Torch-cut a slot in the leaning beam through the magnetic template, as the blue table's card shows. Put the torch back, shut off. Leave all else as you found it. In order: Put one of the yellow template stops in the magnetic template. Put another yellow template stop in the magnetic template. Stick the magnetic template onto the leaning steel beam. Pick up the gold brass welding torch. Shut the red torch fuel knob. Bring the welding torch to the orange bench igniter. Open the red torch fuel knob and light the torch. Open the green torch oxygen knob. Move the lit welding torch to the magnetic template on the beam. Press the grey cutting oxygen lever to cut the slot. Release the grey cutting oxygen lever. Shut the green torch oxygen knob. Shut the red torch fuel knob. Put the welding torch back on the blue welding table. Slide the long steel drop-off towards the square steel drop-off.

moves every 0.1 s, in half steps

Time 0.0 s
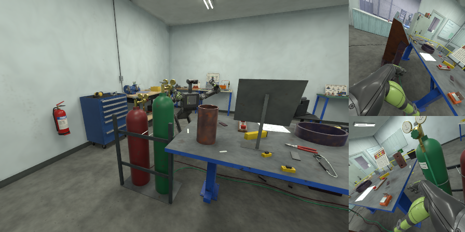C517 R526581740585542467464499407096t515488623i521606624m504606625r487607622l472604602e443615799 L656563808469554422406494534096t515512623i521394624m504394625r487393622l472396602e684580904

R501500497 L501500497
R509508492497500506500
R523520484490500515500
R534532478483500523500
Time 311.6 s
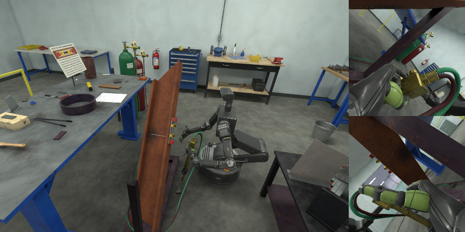C530 R541813657540481410409483462079t615506568i521600626m504600626r488600621l467599605e612801710 L554791598541503591591500459022t503476623i517423626m506455563r490457556l478458551e629781530

L493490532503506501500 B501502520
L492490534501508502500 B501503521
L490492535501508502500 B501503522
L490492535501508502500e467504502 B501503522
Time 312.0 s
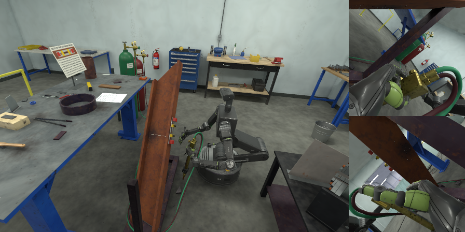C530 R540813649546481413411483457079t615506568i521600626m504600626r488600621l467599605e608801707 L554791598541503591591500459022t504476623i517423626m506455563r490457556l478458551e629783529

L491490537501508502500 B501503523
L489488537503508501500 B501503524
L489490537503508501500 B501503524
L491492538501508502500 B501503524
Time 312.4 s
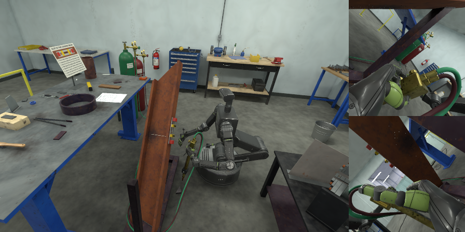C530 R539813641552481417415483450079t615506568i521600626m504600626r488600621l467599605e602801703 L554791598542503591591500458022t503476623i517423626m506455563r490457556l478458551e629784528

L491490538501508502500 B501503524
L489490539501508502500 B501503524
L489490537501508502500 B501503523
L491492537503508501500 B501503523
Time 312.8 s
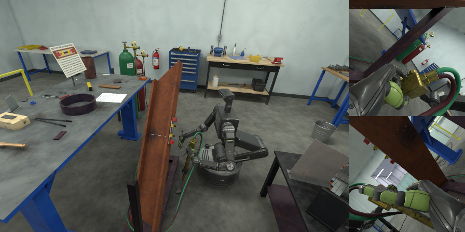C530 R539813632558481421419483444079t615506568i521600626m504600626r488600621l467599605e597801698 L554791598541503591591499459022t504476623i517423626m506455563r490457556l478458551e629787528

L493492536503508501500 B501503522
L492490534501508502500 B501503521
L491488532501508504500 B501503521
L491490530501506504500 B501503520
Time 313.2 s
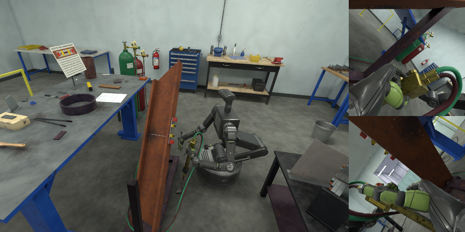C530 R539813624563481425422483439079t615506568i521600626m504600626r488600621l467599605e593801694 L554791598542503591591500458022t504476623i517423626m506455563r490457556l478458551e629789529

L493492530501506502500 B500502518
L494490527501506502500 B500502516
L495490525503504501500 B501502515
L494490521503504501500 B501502513
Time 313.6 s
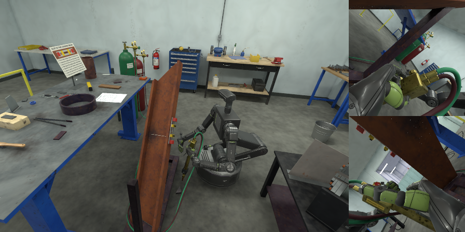C530 R539813618567481428425483436079t615506568i521600626m504600626r488600621l467599605e590801690 L554791598541503591591500459022t503476623i517423626m506455563r490457556l478458551e630791530

L495492518501504502500 B500501511
L497490516 B500501510
L498490513501502502500 B501501508
L499490511 B501501506
